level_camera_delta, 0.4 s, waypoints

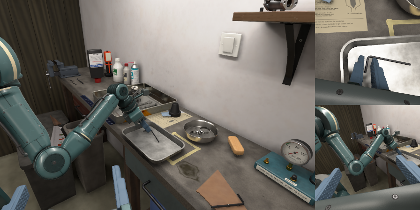R -112 210 182, -30 7 95, 95 -3 30, 110. L -33 417 670, 51 84 19, 36 0 -93, 15. Camera 445, 1 42 91, 100 -3 0

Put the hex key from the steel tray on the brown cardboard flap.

R500500500 L500504500499499501485
